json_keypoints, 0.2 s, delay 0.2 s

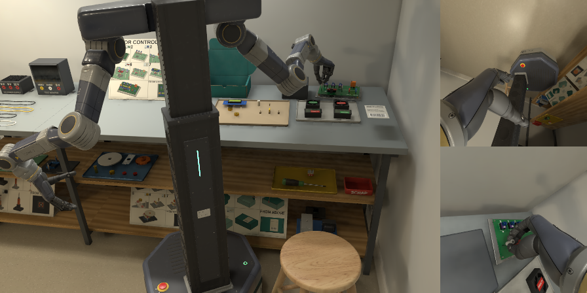R 296 -726 873, -2 -6 -100, 24 -97 5, 2, tips 15 37 124, 24 54 125, 6 54 125, -10 43 56, -22 42 51. L 25 425 748, 26 -89 -38, 48 -23 85, 96, tips 15 12 123, 21 -106 124, 4 -106 125, -13 -107 122, -28 -104 102. Base. Camera -1228 220 1545, 83 -24 -50, -30 -95 -6
{"right": {"points": [297.8, -719.2, 992.7, 292.9, -715.7, 872.3, 298.2, -737.3, 873.5], "thumb": [14.8, 36.8, 123.5], "index": [24.0, 54.0, 124.9], "middle": [6.0, 54.2, 124.8], "ring": [-10.1, 43.3, 55.8], "little": [-22.1, 42.1, 51.0]}, "left": {"points": [-5.8, 531.4, 794.1, 53.0, 411.8, 797.5, -2.3, 438.1, 698.9], "thumb": [15.0, 12.0, 123.1], "index": [21.1, -105.7, 124.2], "middle": [4.0, -106.2, 125.3], "ring": [-12.5, -106.9, 121.5], "little": [-28.1, -104.4, 102.2]}, "base": [0.0, 0.0, 0.000]}

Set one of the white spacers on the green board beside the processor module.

{"right": {"points": [298.3, -718.9, 981.6, 293.7, -716.5, 861.3, 298.4, -735.9, 862.4], "thumb": [16.2, 45.1, 120.4], "index": [22.3, 48.4, 123.0], "middle": [5.7, 50.6, 122.7], "ring": [-10.2, 43.5, 55.5], "little": [-21.8, 42.1, 51.1]}, "base": [0.0, 0.0, 0.001]}
